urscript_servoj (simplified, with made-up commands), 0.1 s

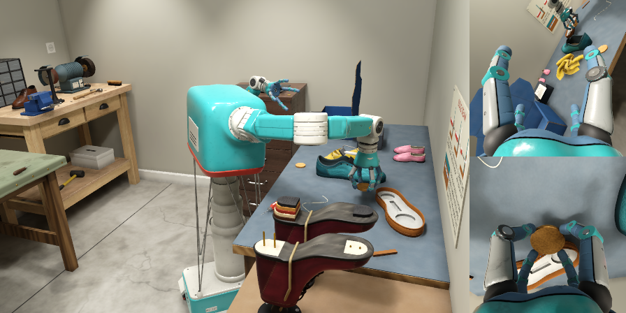R joints 53 101 -55 113 99 -78 37, 379 -476 55, -1 0 -100, 99 -17 -1, 53, tips 0 -33 123, 33 0 123, 0 33 123, -33 0 123. L joints 24 41 13 137 -82 67 -110, 374 173 245, 33 -93 -16, -94 -31 -11, 126, tips 0 73 123, 73 0 123, 0 -73 123, -73 0 123. Torso joints 320. Base. Camera -372 -1543 668, 25 90 -36, 96 -29 -6
right: servoj([0.9292, 1.7567, -0.9642, 1.9684, 1.7283, -1.3650, 0.6479])
right: rq_move(149)
right: set_thumb([0.000, -0.033, 0.123])
right: set_index([0.033, 0.000, 0.123])
right: set_middle([0.000, 0.033, 0.123])
right: set_ring([-0.033, 0.000, 0.123])
left: servoj([0.4106, 0.7088, 0.2264, 2.3966, -1.4328, 1.1703, -1.9279])
left: rq_move(0)
left: set_thumb([0.000, 0.073, 0.123])
left: set_index([0.073, 0.000, 0.123])
left: set_middle([0.000, -0.073, 0.123])
left: set_ring([-0.073, 0.000, 0.123])
set_torso([0.320])
set_base([0.000, 0.000, 0.0000])

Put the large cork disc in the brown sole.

right: servoj([0.8996, 1.7796, -0.9731, 1.8564, 1.7576, -1.3482, 0.6638])
right: rq_move(156)
right: set_thumb([0.000, -0.032, 0.122])
right: set_index([0.031, 0.000, 0.123])
right: set_middle([0.000, 0.030, 0.122])
right: set_ring([-0.031, 0.000, 0.123])
